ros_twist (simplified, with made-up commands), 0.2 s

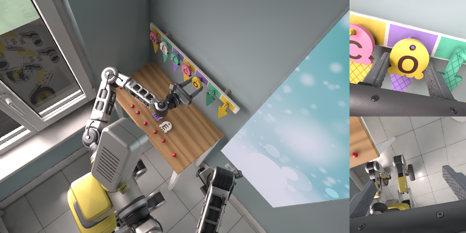R 330 -233 287, 0 0 -100, 0 -100 0, 110. L 565 180 280, 99 12 0, 12 -99 0, 57. Base. Camera 98 -226 1178, 29 32 -90, 84 -54 8

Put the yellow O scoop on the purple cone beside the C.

right_twist: {linear: {x: 0.000, y: 0.000, z: 0.000}, angular: {x: 0.00, y: 0.00, z: 0.00}}
right_gripper: {position: 0.110}
left_twist: {linear: {x: 0.020, y: 0.003, z: 0.000}, angular: {x: 0.00, y: 0.00, z: 0.00}}
left_gripper: {position: 0.047}
cmd_vel: {linear: {x: 0.000, y: 0.000}, angular: {z: 0.00}}
